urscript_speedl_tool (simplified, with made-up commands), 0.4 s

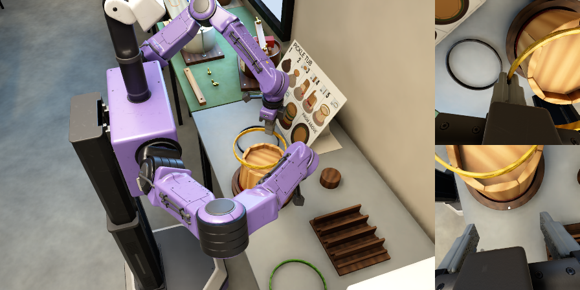R 154 899 669, -11 93 34, 96 0 29, 93. L 140 897 902, -1 100 1, -48 0 -88, 5. Base. Camera 1084, -4 73 68, 100 5 0

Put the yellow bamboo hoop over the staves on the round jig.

right: speedl(in_tool([0.000, 0.000, 0.000, 0.00, 0.00, 0.00]), a=5)
right: rq_move(3)
left: speedl(in_tool([0.026, 0.025, 0.003, 0.00, 0.00, -0.12]), a=5)
left: rq_move(255)
set_base([0.000, 0.000, 0.000])
